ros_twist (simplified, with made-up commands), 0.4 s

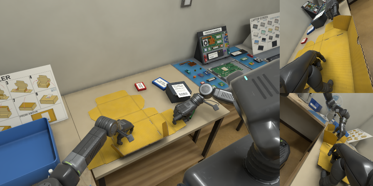R 445 -203 789, 0 29 -96, 1 96 29, 34, tips 16 14 109, 15 81 111, 6 43 75, -10 40 66, -21 39 60. L 492 91 793, 2 -2 -100, -50 87 -3, 42, tips 13 -9 119, 15 -89 122, 6 -44 74, -10 -40 66, -22 -39 60. Base. Camera -29 321 1566, 66 -38 -65, -48 -88 2

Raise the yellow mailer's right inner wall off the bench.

right_twist: {linear: {x: 0.009, y: 0.064, z: 0.072}, angular: {x: 0.18, y: -0.02, z: -0.02}}
right_gripper: {position: 0.035}
right_thumb: {thumb_x: 0.000, thumb_y: 0.000, thumb_z: 0.000}
right_index: {index_x: 0.000, index_y: 0.000, index_z: 0.000}
right_middle: {middle_x: 0.000, middle_y: 0.000, middle_z: 0.000}
right_ring: {ring_x: 0.000, ring_y: 0.000, ring_z: 0.000}
right_little: {little_x: 0.000, little_y: 0.000, little_z: 0.000}
left_twist: {linear: {x: 0.000, y: 0.000, z: 0.000}, angular: {x: 0.00, y: 0.00, z: 0.00}}
left_gripper: {position: 0.027}
left_thumb: {thumb_x: 0.000, thumb_y: 0.000, thumb_z: 0.000}
left_index: {index_x: -0.001, index_y: 0.002, index_z: 0.000}
left_middle: {middle_x: 0.000, middle_y: 0.000, middle_z: 0.000}
left_ring: {ring_x: 0.000, ring_y: 0.000, ring_z: 0.000}
left_little: {little_x: 0.000, little_y: 0.000, little_z: 0.000}
cmd_vel: {linear: {x: 0.000, y: 0.000}, angular: {z: 0.000}}
